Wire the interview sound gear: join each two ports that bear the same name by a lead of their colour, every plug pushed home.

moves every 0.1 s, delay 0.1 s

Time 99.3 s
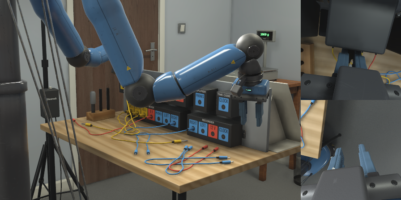C511 R569574549512597523589500455034e489548542 L476584762527594521563499422013e422535681

L499500499
L500500499501500499500
hold
L500500500
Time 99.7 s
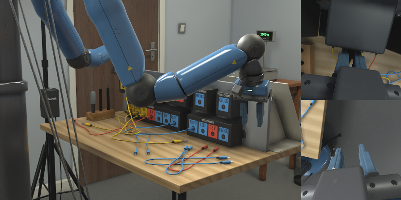C511 R570574549512597523589500455034e489548542 L476584762527594521563500422013e421536680

L500500500501500499513
hold
hold
hold
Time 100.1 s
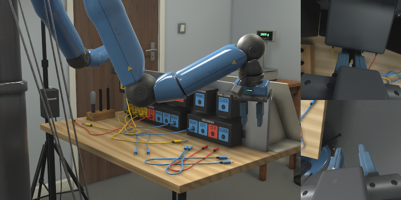C511 R570574549512597523589500455034e489548542 L476584762527594522563500422015e421536680

hold
hold
L499497499
L496487497
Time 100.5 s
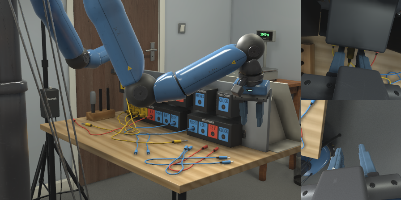C511 R570574549512597523589500455034e489548542 L476584762528594522563500422026e421537679

L493478492500502500500
L492481479500507500500
L492491467500513499500
L494501462500517499500
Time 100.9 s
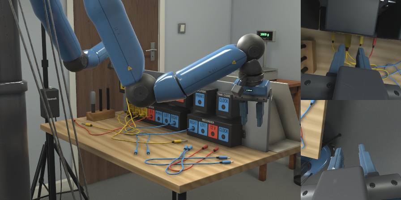C511 R570574550512597523589500455034e489548542 L473577755529593520557500418026e419539676

L496507461500518500500
L497510460500518500500
L498511461500518499500
L500510463499519499500
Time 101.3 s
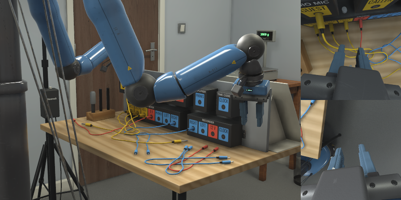C511 R570574549512597523589500455034e489548542 L471580738535593512533500406026e413546665

L501509464500519500500
L501510465500518500500
L502510465499518499500
L503509466499518499500
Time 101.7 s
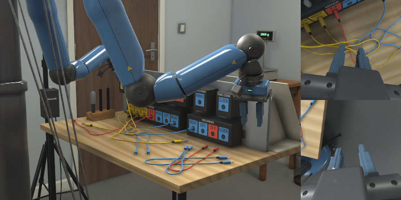C511 R570574549512597523589500455034e489548542 L472585722537593502505500400026e409550656

L504510467500518499500
L505510468500518499500
L505509468500518499500
L504509468500519500500
